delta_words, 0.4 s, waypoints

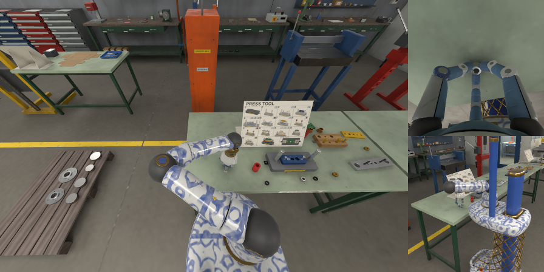R 133 733 381, -1 100 0, 68 0 -74, 15, tips 0 -16 146, 14 8 146, -13 7 146. Base. Head 0 50. Camera 1603, 0 76 65, 100 0 0

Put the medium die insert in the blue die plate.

R right 1 up 10 cw 1 close 15t500515492i481489488m519489488 B500500500 E499500
